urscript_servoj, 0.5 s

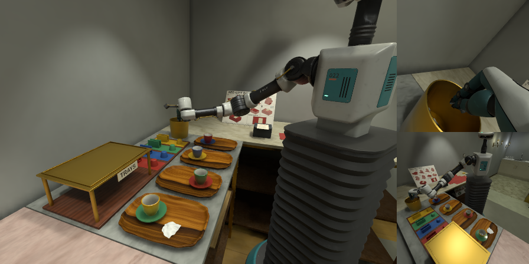R joints 14 53 60 -13 -84 94, 307 -809 132, -16 -42 -89, -31 -84 45, 0, tips 17 43 126, 25 49 125, 6 47 125, -10 43 56, -22 41 51. Torso joints 374. Base. Camera 819 286 445, -49 -81 -32, -86 51 2
servoj([0.2524, 0.9327, 1.0412, -0.2317, -1.4681, 1.6410])
rq_move(255)
set_thumb([0.017, 0.043, 0.126])
set_index([0.025, 0.049, 0.125])
set_middle([0.006, 0.047, 0.125])
set_ring([-0.010, 0.043, 0.056])
set_little([-0.022, 0.041, 0.051])
set_torso([0.374])
set_base([0.000, 0.000, 0.0000])

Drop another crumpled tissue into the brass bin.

servoj([0.2585, 0.9207, 1.0226, -0.2461, -1.4541, 1.6460])
set_thumb([0.021, 0.083, 0.104])
set_index([0.018, 0.031, 0.116])
set_middle([0.004, 0.031, 0.114])
set_little([-0.022, 0.041, 0.052])
